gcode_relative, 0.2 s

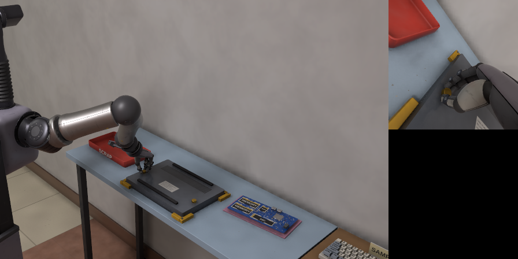R 439 -265 42, 0 0 -100, 97 -23 0, 10, tips 13 28 104, 20 51 105, 5 50 105, -9 35 47. Base. Camera -872 -1252 991, 78 46 -43, 51 -86 3

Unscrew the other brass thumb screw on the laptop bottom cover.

G91 G1 X-0.6 Y-0.1 Z0.1 A-0.1 B0.1 C7.6 S0.0
